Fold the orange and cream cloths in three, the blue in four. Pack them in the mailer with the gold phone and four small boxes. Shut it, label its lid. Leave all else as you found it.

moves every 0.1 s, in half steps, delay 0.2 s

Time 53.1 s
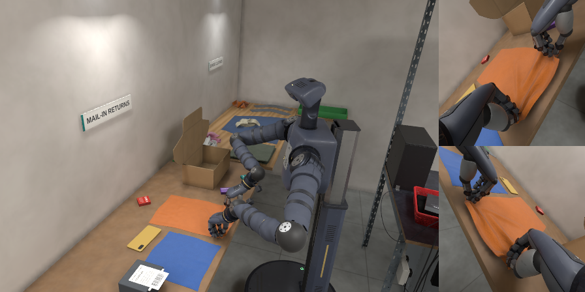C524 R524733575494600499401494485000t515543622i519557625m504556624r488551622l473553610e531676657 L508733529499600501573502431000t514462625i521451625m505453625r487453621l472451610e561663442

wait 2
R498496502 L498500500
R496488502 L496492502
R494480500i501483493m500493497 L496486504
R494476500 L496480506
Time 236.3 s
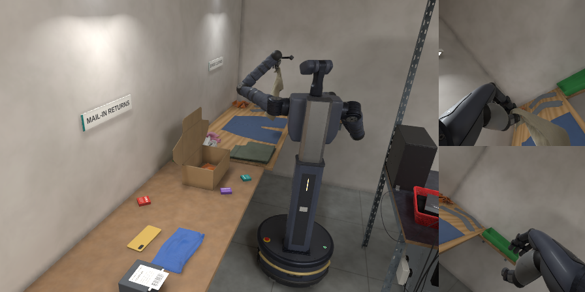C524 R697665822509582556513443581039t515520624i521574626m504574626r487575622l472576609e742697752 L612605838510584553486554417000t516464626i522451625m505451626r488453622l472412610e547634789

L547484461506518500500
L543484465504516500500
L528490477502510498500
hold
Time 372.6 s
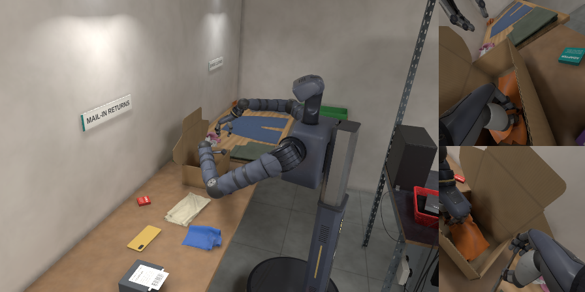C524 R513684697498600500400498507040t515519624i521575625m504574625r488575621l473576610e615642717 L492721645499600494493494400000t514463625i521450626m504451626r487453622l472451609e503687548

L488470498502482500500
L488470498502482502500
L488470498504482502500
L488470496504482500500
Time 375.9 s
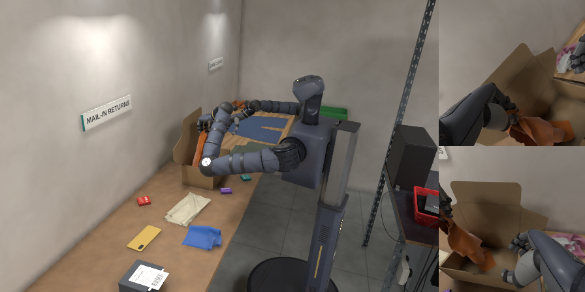C524 R519673683468579448414498551043t515518624i521576625m504576625r488577621l473579610e633647718 L487656643480597516574525437000t514463625i521450626m504451626r487453622l472451609e495664558

R501494468484514508500 L502450494506480508500
R499494468484516508500 L502450494506480508500
R499494472486514508500 L504454496506482506500
R500496482490508506500 L502472498
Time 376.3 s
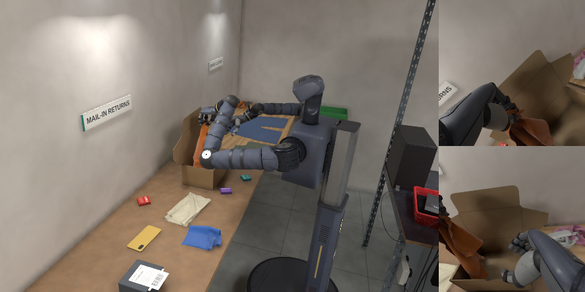C524 R518672676457570443420499560043t515518624i521576625m504576625r488577621l473579610e634648718 L487645642472595516580532450000t514463625i521450626m504451626r487453622l472451609e495657564

hold
hold
hold
hold
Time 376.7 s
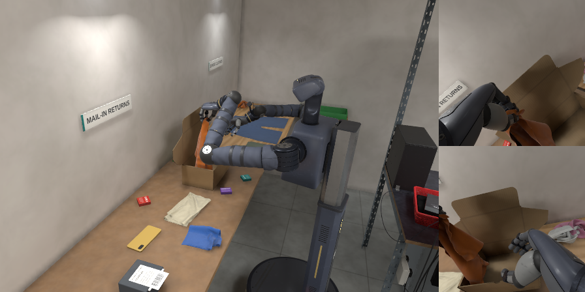C524 R518671674453566442422500563043t515518624i521576625m504576625r488577621l473579610e634649718 L487641642471594516582534454000t514463625i521450626m504451626r487453622l472451609e495654565

hold
hold
hold
hold
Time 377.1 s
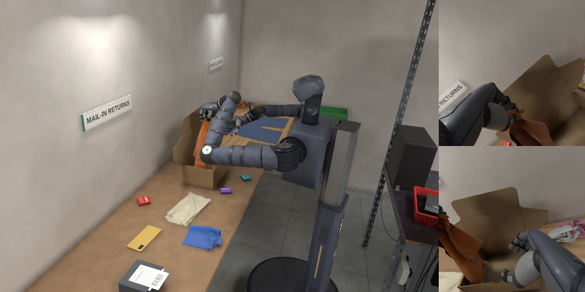C524 R518671674453566442422500563043t515518624i521576625m504576625r488577621l473579610e634649718 L487641642471594516582534454000t514463625i521450626m504451626r487453622l472451609e495654565

L500498498
hold
hold
L500500500
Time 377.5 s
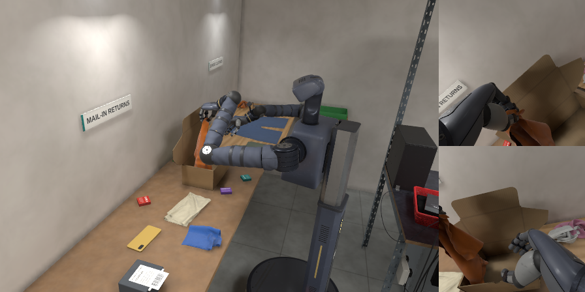C524 R518671674453566442422500563043t515518624i521576625m504576625r488577621l473579610e634649718 L487641642471594516582534454000t514463625i521450626m504451626r487453622l472451609e495654565

hold
hold
hold
hold
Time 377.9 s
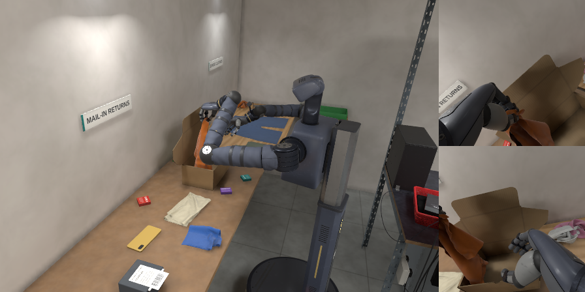C524 R518671674453566442422500563043t515518624i521576625m504576625r488577621l473579610e634649718 L487641642471594516582534454000t514463625i521450626m504451626r487453622l472451609e495654565

hold
hold
hold
hold
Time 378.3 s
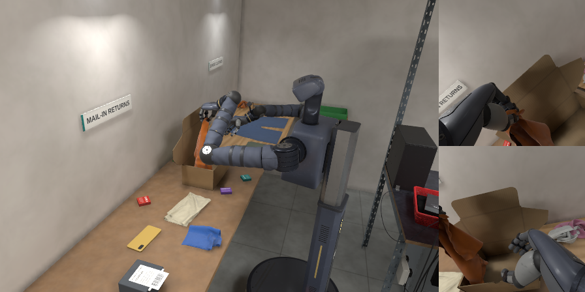C524 R518671674453566442422500563043t515518624i521576625m504576625r488577621l473579610e634649718 L487641642471594516582534454000t514463625i521450626m504451626r487453622l472451609e495654565

hold
hold
hold
R496498492500508502500 L500496504500492500500e498480502
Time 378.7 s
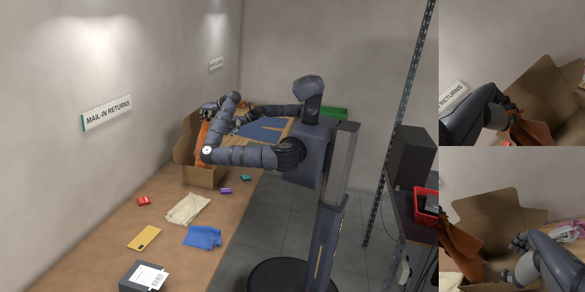C524 R518671674453566442422500563043t515518624i521576625m504576625r488577621l473579610e634649718 L487641642471594516582534454000t514463625i521450626m504451626r487453622l472451609e495654565

R492494484498516504500 L500492508500484502500e500468512
R492492480496520506500 L500488508500482502500e500464512
R492492482496520506500 L502490508500482500500e500462510
R490492482498520504500 L502490508500482500500e500446504
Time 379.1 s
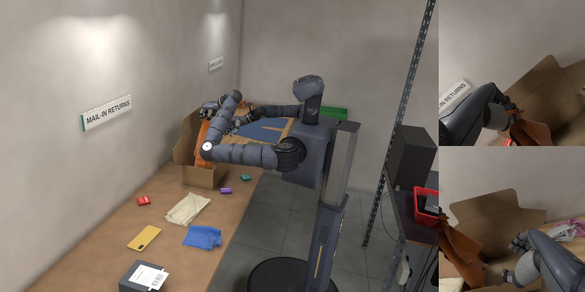C524 R517670672447565445427499569043t515518624i521576625m504576625r488577621l473579610e632650718 L487640643469594514585534460000t514463625i521450626m504451626r487453622l472451609e495651566

R490490480498520504500t500501500m500499500r500499500l500499499 L502490508500482500500e500434498
R490490480496520506500i500499500 L500488506500482500500e502436498
R492494480496520506500 L500490506500482500500e506440502
R490492480496518506500 L500490508500484500500e510438504
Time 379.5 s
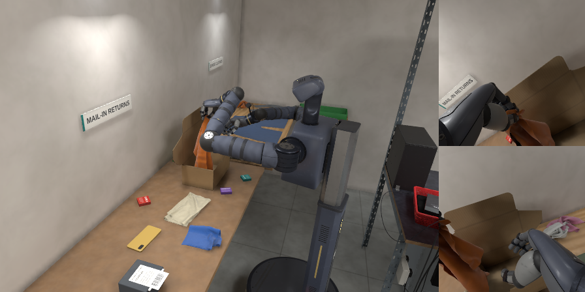C524 R514668668436561454440498580043t515518624i521576625m504576625r488576621l473578609e624653717 L487638645467594509590534474000t514463625i521450626m504451626r487453622l472451609e495636567

R490492480496518506500 L500490508500484500500e512444506
R490492482498520506500 L500490508500482500500e516448512
R492492480498520506500 L500490508500482500500e518450514
R492492480496518504500 L500490508500482500500e518452510
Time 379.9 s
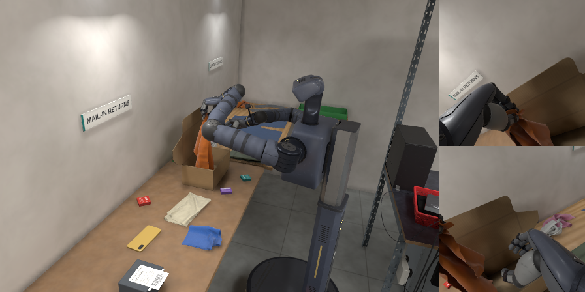C524 R512666665428557461451498587042t515519624i521575625m504575625r488576621l473578609e617655716 L487636646466594505592535484000t514463625i521450625m504451626r487453622l472451609e497627568

R490492480496518504500 L502490508502484500500e520454514
R490492480498520506500i500499500 L500490508500482500500e522460516
R490492480498520506500 L500490506500482500500e524462518
R488492480496520506500 L500490508500482500500e526464517
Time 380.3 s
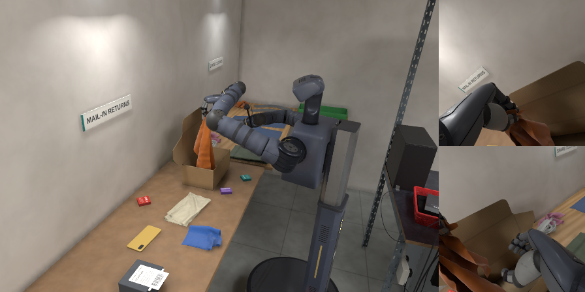C524 R509664660420553472466498594042t515519624i521575625m504575625r488576621l473578609e603657712 L487634648465594500594535498000t513463625i521450625m504451626r487453622l472451609e502614572

R488492480496520506500r500499500l500499500 L500488508500484500500e526466519
R490492480498518504500t500505500i500498500m500498500 L500488508500484500500e526468519
R492492482498518504500t500501500i500499500m500499500 L500490506500484500500e526472519
R494496488498512504500 L502494504500490500500e518484514
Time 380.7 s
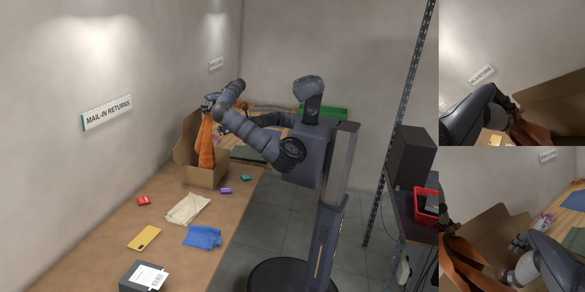C524 R507663657415549481478499598041t515519624i521575625m504575625r488575621l473577609e594659708 L487632649466594496593534509000t513463625i521450625m504451626r487453622l472451609e507609575

Rt500498500i500501500 Le506494504
hold
L500500500
hold
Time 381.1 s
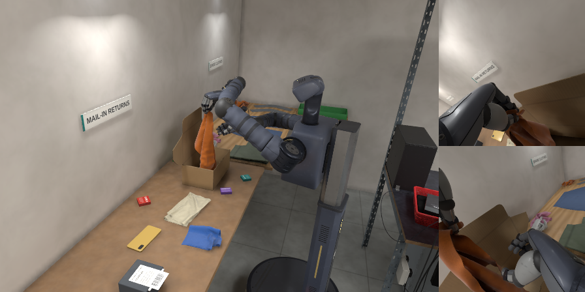C524 R506662655413547487485500599039t515520624i521574625m504574625r488575621l473577609e587659704 L487631650466594494593534515000t513463625i521450625m504451626r487453622l472451609e510605578

hold
hold
hold
hold
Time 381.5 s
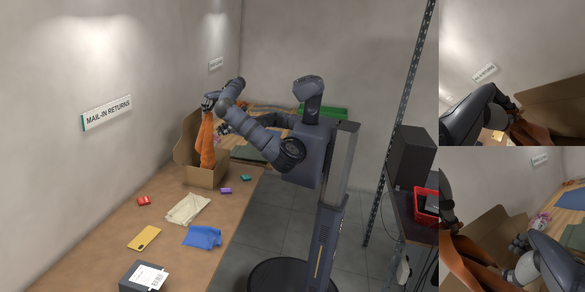C524 R506662655413547487485500599040t515519624i521574625m504574625r488575621l473577609e588659704 L487631650466594495593534514000t513463625i521450625m504451626r487453622l472451609e510605578

hold
hold
hold
hold
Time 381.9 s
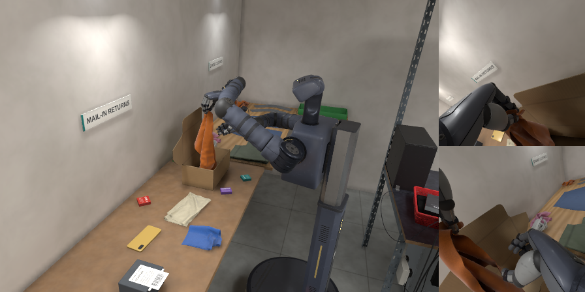C524 R506662655413547487485500599040t515519624i521574625m504574625r488575621l473577609e588659704 L487631650466594495593534514000t513463625i521450625m504451626r487453622l472451609e510605578

hold
hold
hold
hold
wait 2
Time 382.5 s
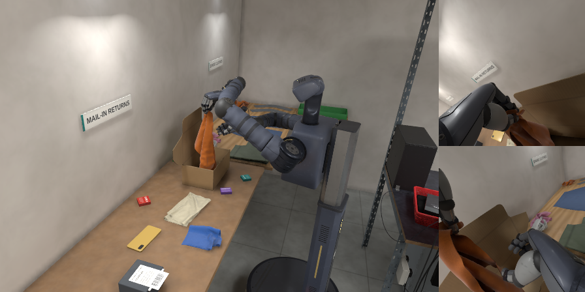C524 R506662655413547487485500599040t515519624i521574625m504574625r488575621l473577609e588659704 L487631650466594495593534514000t513463625i521450625m504451626r487453622l472451609e510605578

R492504496t500501500r500499500l500499500
R484510494t501505500i500498500m500498500r500497500l500498500
R480514494t500502500
R480512494t501506499i500497499r500497500l500497500
R480512494t500501500i500498500m500498500
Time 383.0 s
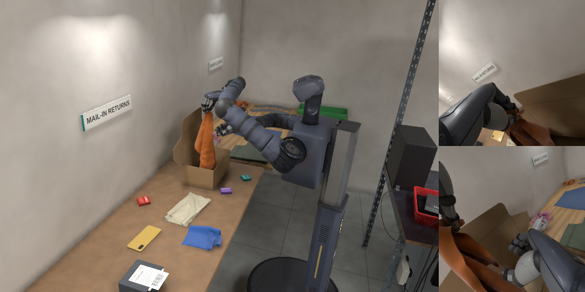C524 R503664654413547487485500599036t515522624i521573625m504573625r488573621l472575609e586660703 L487631650466594495593534514000t513463625i521450625m504451626r487453622l472451609e510605578

R482512494t500505499i500498500r500498500l500497500
R482514494t499500501m500497500e490500492
R482512494t500504500i500498500
R482508498t501512497i500494499m500496499
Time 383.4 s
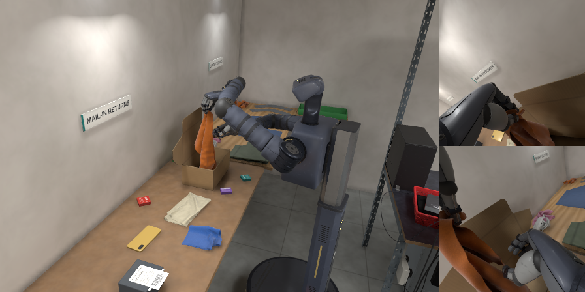C524 R499666654413547487485500599031t515525624i521571625m504571625r488571621l472573609e584661701 L487631650466594495593534514000t513463625i521450625m504451626r487453622l472451609e510605578

R482508502t500499500i500499500m500499500
R482506506m500501500
R482506506
R482504506m500501500
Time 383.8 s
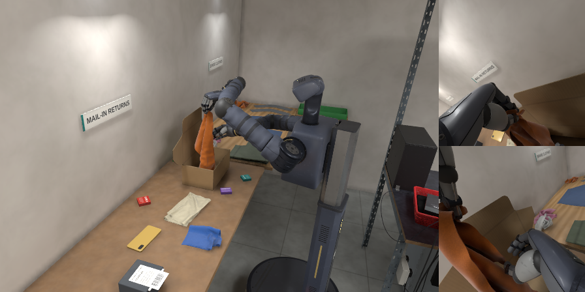C524 R495668654413547487485500599025t515528624i521568625m504568625r488570621l472572609e583662700 L487631650466594495593534514000t513463625i521450625m504451626r487453622l472451609e510605578

R482504504
R482504504
R484506504
R490504504
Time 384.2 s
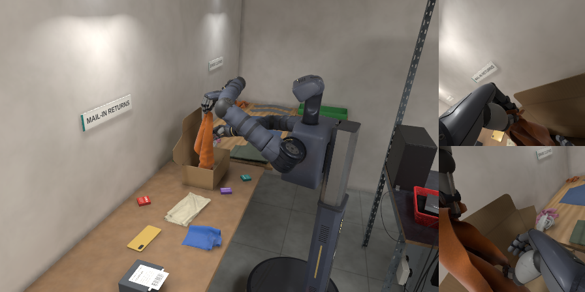C524 R491669655413547487485500599029t515525624i521569625m504569625r488570621l472572609e582662699 L487631650466594495593534514000t513463625i521450625m504451626r487453622l472451609e510605578

hold
hold
hold
hold
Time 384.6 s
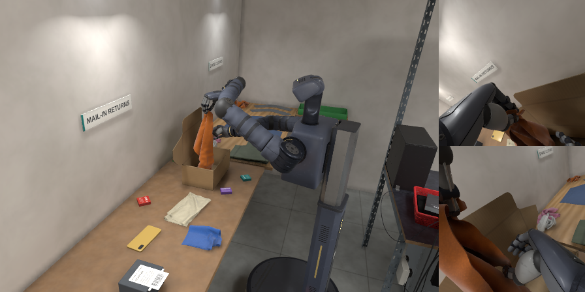C524 R489670655413547487485500599029t515525624i521569625m504569625r488570621l472572609e582663699 L487631650466594495593534514000t513463625i521450625m504451626r487453622l472451609e510605578

hold
R500498498
hold
hold
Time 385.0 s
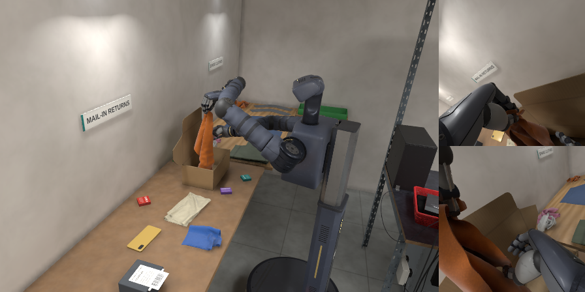C524 R489670655413547487485500599029t515525624i521569625m504569625r488570621l472572609e582663699 L487631650466594495593534514000t513463625i521450625m504451626r487453622l472451609e510605578

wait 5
Rt500504500i500496500m500495500r500495500l500495500
hold
Rt500504500m500495500r500495500l500495500
Rt500504500i500496500m500495500r500495500l500495500
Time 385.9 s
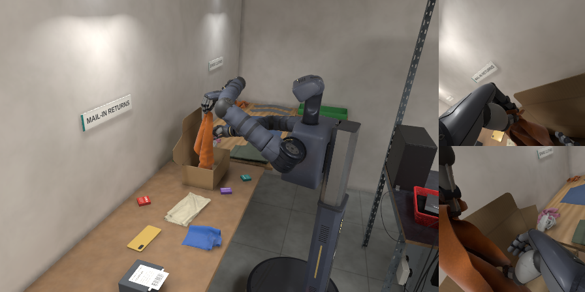C524 R489670655413547487485500599026t515526624i521567625m504567625r488568622l472570609e581663699 L487631650466594495593534514000t513463625i521450625m504451626r487453622l472451609e510605578

Rm500495500r500495500
Rt500503500i500496500m500495500r500495500l500496500
Rt500504500i500496500m500495500r500495500l500496500
Rt500504500i500496500m500495500r500495500l500496500
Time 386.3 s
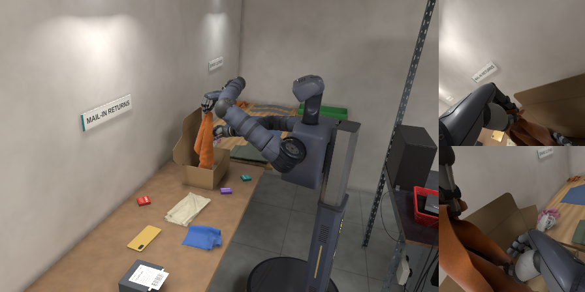C524 R489670655413547487485500599015t515531624i521562625m504560625r488561622l472563609e581663699 L487631650466594495593534514000t513463625i521450625m504451626r487453622l472451609e510605578

Rt500504500i500496500m500495500r500495500l500496500
Rt500504500i500496500m500495500r500495500l500496500
Rt500504500i500496500m500495500r500495500l500496500
Rt500504500i500496500m500495500r500495500l501496500
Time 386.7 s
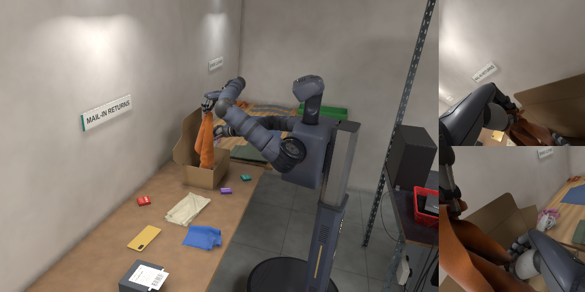C524 R489670655413547487485500599007t515535624i521558625m504555625r488556622l472559609e581663699 L487631650466594495593534514000t513463625i521450625m504451626r487453622l472451609e510605578

Rt500504500i500496500m500495500r500495500l501496500
Rt500504500i500495500m500495500r500495500l500496500
Rt500505500i500495500l500496500
Rt500506500i500494499l500496500
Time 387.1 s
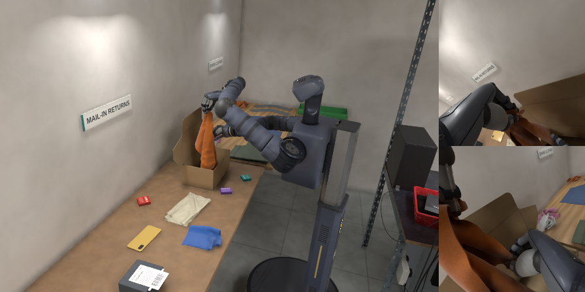C524 R489670655413547487485500599000t515539625i521553626m504549626r488549622l473554609e581663699 L487631650466594495593534514000t513463625i521450625m504451626r487453622l472451609e510605578

Rt500508499i500494498l500497500
Rt500510497m500496498
Rt502522491i499488495m501493496l500499500
Rt504532484i498482492m501490494
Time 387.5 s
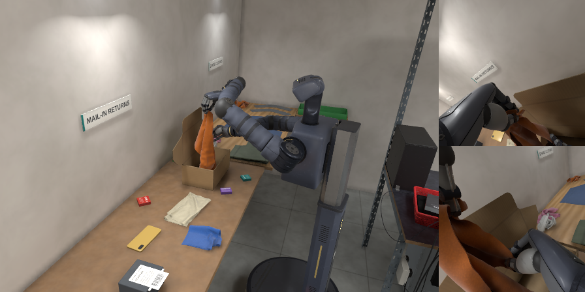C524 R489670655413547487485500599000t515539626i521552626m504549627r488547622l472550609e581663699 L487631650466594495593534514000t513463625i521450625m504451626r487453622l472451609e510605578

Rt504534483i498481492m501489494
hold
Ri498480491
hold
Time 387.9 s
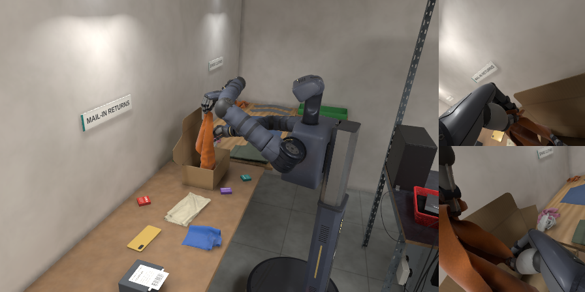C524 R489670655413547487485500599000t514542625i520552626m503548626r488547622l472549609e581663699 L487631650466594495593534514000t513463625i521450625m504451626r487453622l472451609e510605578

hold
hold
Rt504531484i497481491
hold
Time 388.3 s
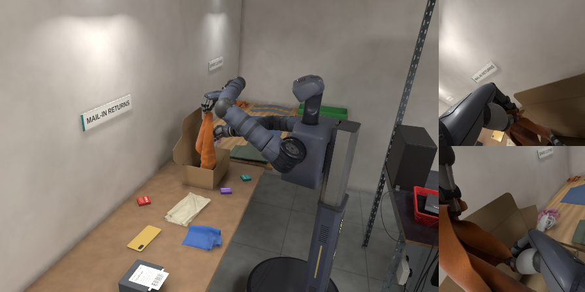C524 R489670655413547487485500599000t515543624i522551626m502547626r488547622l472549609e581663699 L487631650466594495593534514000t513463625i521450625m504451626r487453622l472451609e510605578

hold
hold
hold
hold
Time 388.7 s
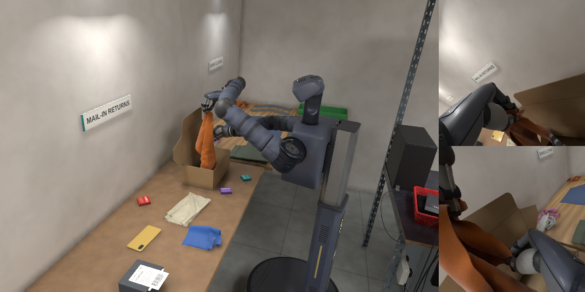C524 R489670655413547487485500599000t515543624i523551626m502546626r488547622l472549609e581663699 L487631650466594495593534514000t513463625i521450625m504451626r487453622l472451609e510605578

hold
R504496506502490496500e516486516 L500500496500508500500e498488482
R506490512502480494500 L500500492500518500500e493478464
R508486516504476494500 L502498488500524500500e493474454
